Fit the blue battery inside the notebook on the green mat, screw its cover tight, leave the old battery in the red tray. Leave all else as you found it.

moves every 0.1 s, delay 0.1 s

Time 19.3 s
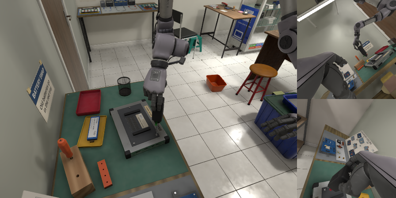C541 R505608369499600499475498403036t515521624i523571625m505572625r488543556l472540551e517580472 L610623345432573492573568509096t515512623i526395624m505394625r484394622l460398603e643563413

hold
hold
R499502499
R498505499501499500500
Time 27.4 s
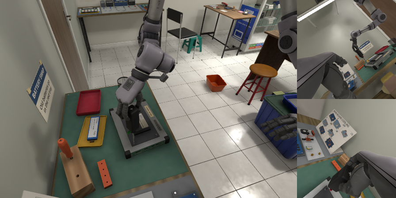C541 R479611358499600499430498429036t515521624i523571625m505572625r488543556l472540551e495580457 L609623344432573492573568508096t515512623i526395624m505394625r484394622l460398603e643563413

hold
hold
R500506503
hold
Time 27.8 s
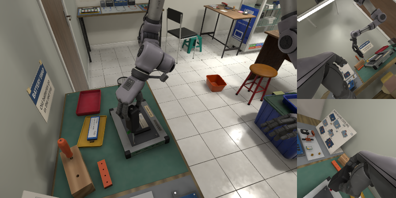C541 R479611358499600499430498429036t515521624i523571625m505572625r488543556l472540551e495580457 L609623344432573492573568508096t515512623i526395624m505394625r484394622l460398603e643563413

hold
hold
hold
hold
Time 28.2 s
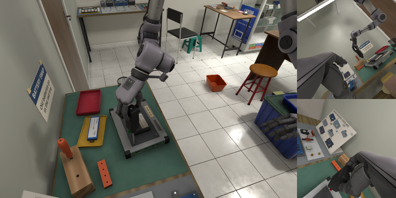C541 R479611358499600499430498429036t514521624i523571625m505572625r488543556l472540551e495579457 L609623344432573492573568508096t515512623i526395624m505394625r484394622l460398603e643563413

hold
hold
R501507503
hold
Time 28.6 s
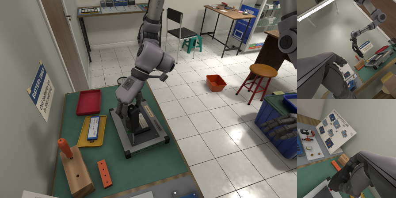C541 R479610358499600499430498429036t514521624i523571625m505572625r488543556l472540551e495579457 L609623344432573492573568508096t515512623i526395624m505394625r484394622l460398603e643563413

hold
hold
hold
hold
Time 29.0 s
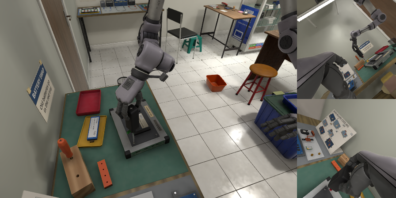C541 R479610358499600499430498429036t514521624i523571625m505572625r488543556l472540551e495579457 L609623344432573492573568508096t515512623i526395624m505394625r484394622l460398603e643563413

hold
hold
hold
R501506503
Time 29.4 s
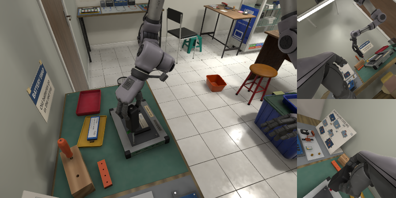C541 R479610358499600499430498429036t514521624i523571625m505572625r488543556l472540551e495579457 L609623344432573492573568508096t515512623i526395624m505394625r484394622l460398603e643563413

R501502502
R500498500500500500500
R500495499
R500492499
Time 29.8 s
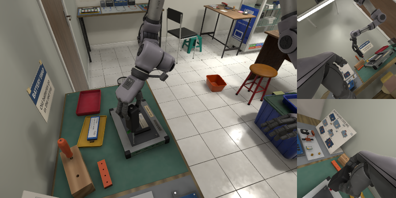C541 R479610358499600499430498429036t514521624i523571625m505572625r488543556l472540551e495580457 L610623345432573492573568509096t515512623i526395624m505394625r484394622l460398603e643563413

R499487501500501500500
R498484505500503500500
R496487518500508500500
R494493532500514500500
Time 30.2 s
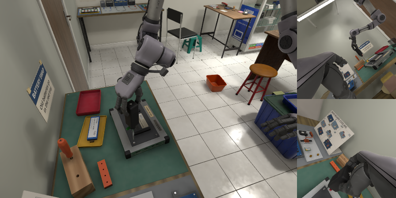C541 R478605362499600499426498433036t515521624i523571625m505572625r488543556l472540551e494579458 L610623344432573492573568508096t515512623i526395624m505394625r484394622l460398603e643563413

R492498542501517500500
R492500544501519500500
R491500543501519500500
R491499544500519500500
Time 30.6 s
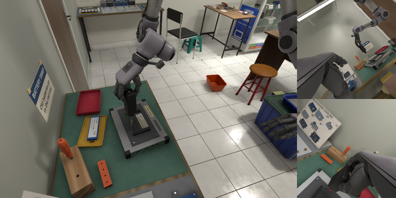C541 R475604380499600500411499455036t514521624i523571625m505572625r488543556l472540551e493577471 L610623345432573492573568509096t515512623i526395624m505394625r484394622l460398603e643563413

R491499544500519500500
R491500545501520500500
R491500544501519500500
R491499544501519500500
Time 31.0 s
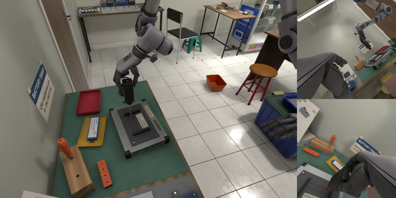C541 R472605399499600500402499482036t514521624i523571625m505572625r488543556l472540551e489571484 L610623345432573492573568509096t515512623i526395624m505394625r484394622l460398603e643563413

R492499542501518499500
R492501538501517499500
R494505527501512500500
R496508516501507500500
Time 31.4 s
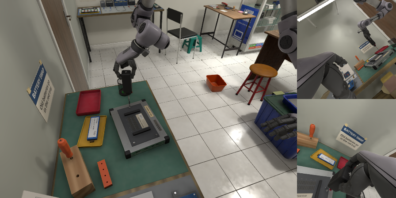C541 R468606415500600501400500505036t514521624i523571625m505572625r488543556l472540551e484564494 L609623345432573492573568509096t515512623i526395624m505394625r484394622l460398603e643563413

R499505506500503500500
R499501502
hold
hold
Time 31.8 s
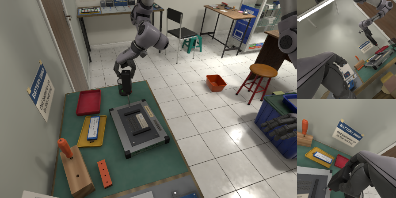C541 R468607416500600501400500508036t514521624i523571625m505572625r488543556l472540551e484563496 L610623345432573492573568509096t515512623i526395624m505394625r484394622l460398603e643563413

R500503500
R500506500
R501507500500501500500
R500506499
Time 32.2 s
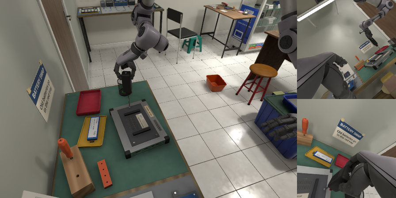C541 R468610417500600501400500508036t514521624i523571625m505572625r488543556l472540551e486564496 L610623345432573492573568509096t515512623i526395624m505394625r484394622l460398603e643563413

R501505500
R501505501
R503506501
R503507501
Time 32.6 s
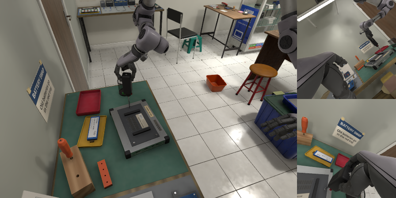C541 R469611416499600500400499509036t515521624i523571625m505572625r488543556l472540551e488565496 L609623345432573492573568509096t515512623i526395624m505394625r484394622l460398603e643563413

hold
R502507502
hold
hold
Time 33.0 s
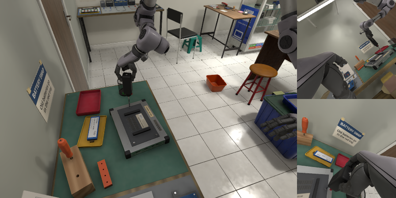C541 R469611416499600500400499509036t514521624i523571625m505571625r488543556l472540551e489565496 L609623344432573492573568509096t515512623i526395624m505394625r484394622l460398603e643563413

hold
R501507502
hold
hold
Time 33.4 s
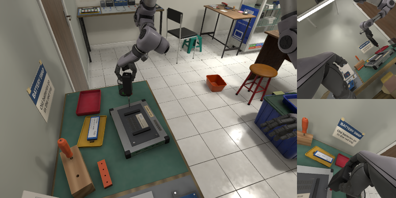C541 R469611416499600500400499509036t514521624i523571625m505571625r488543556l472540551e489565496 L609623344432573492573568508096t515512623i526395624m505394625r484394622l460398603e643563413

hold
hold
R502507503
R502507504
